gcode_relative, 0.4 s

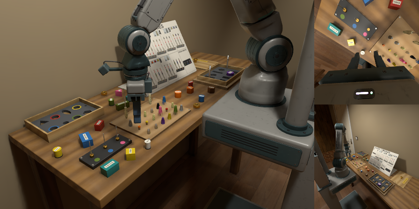R 318 348 110, 2 1 -100, 65 -76 0, 43. Base. Camera -131 835 480, 54 -71 -46, -80 -60 -3

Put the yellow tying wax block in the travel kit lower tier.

G91 G1 X-19.6 Y52.6 Z-39.6 A-0.7 B0.8 C1.8 S43.4
